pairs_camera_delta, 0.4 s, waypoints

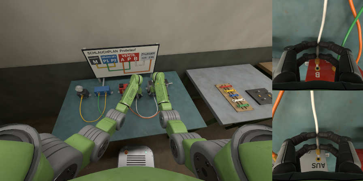R 167 44 886, 0 56 83, -99 11 -7, 1, tips 18 -9 131, 18 8 131, -18 10 129, -18 -10 130. L 2 62 873, 0 55 83, -99 11 -7, 0, tips 19 9 131, 18 -8 131, -18 -10 130, -18 10 130. Base. Head 0 54. Camera 779, 0 -59 -81

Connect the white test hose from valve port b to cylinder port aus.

R: position x=-2 y=-9 z=+5 rotation rx=-0.6 ry=+1.1 rz=+1.4 grip=-1 thumb thumb_x=+0 thumb_y=+9 thumb_z=-6 index index_x=+0 index_y=-14 index_z=-8 middle middle_x=+0 middle_y=-10 middle_z=-6 ring ring_x=+0 ring_y=+11 ring_z=-6 | L: position x=-3 y=-9 z=+5 rotation rx=-1.0 ry=+0.0 rz=+0.0 grip=-1 thumb thumb_x=+0 thumb_y=-9 thumb_z=-5 index index_x=+0 index_y=+14 index_z=-9 middle middle_x=+0 middle_y=+12 middle_z=-7 ring ring_x=+0 ring_y=-11 ring_z=-6 | base forward=+0 left=+0 turn_left=+0.0 | head pan=-0.1 tilt=-0.1
